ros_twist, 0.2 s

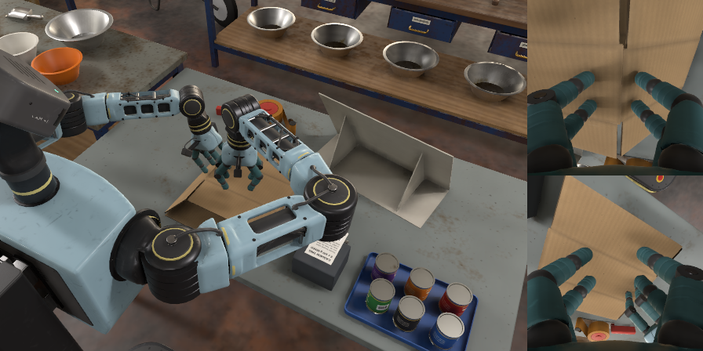R 449 -122 1018, -2 8 -100, -45 89 8, 46, tips 19 -31 131, 19 31 131, -19 31 131, -19 -31 131. L 537 7 925, -2 -25 -97, 6 97 -25, 42, tips 19 28 131, 19 -29 131, -19 -30 131, -19 27 131. Base. Camera -186 -530 1839, 60 32 -73, 46 -89 -1

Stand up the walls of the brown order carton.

right_twist: {linear: {x: -0.117, y: 0.033, z: -0.091}, angular: {x: -0.17, y: -0.63, z: -0.63}}
right_gripper: {position: 0.046}
right_thumb: {thumb_x: 0.000, thumb_y: 0.000, thumb_z: 0.000}
right_index: {index_x: 0.000, index_y: 0.000, index_z: 0.000}
right_middle: {middle_x: 0.000, middle_y: 0.000, middle_z: 0.000}
right_ring: {ring_x: 0.000, ring_y: 0.000, ring_z: 0.000}
left_twist: {linear: {x: -0.002, y: -0.024, z: -0.017}, angular: {x: 0.00, y: 0.00, z: 0.00}}
left_gripper: {position: 0.043}
left_thumb: {thumb_x: 0.000, thumb_y: 0.000, thumb_z: 0.000}
left_index: {index_x: 0.000, index_y: -0.010, index_z: 0.001}
left_middle: {middle_x: 0.000, middle_y: -0.009, middle_z: 0.001}
left_ring: {ring_x: 0.000, ring_y: 0.012, ring_z: 0.000}
cmd_vel: {linear: {x: 0.000, y: 0.000}, angular: {z: 0.00}}
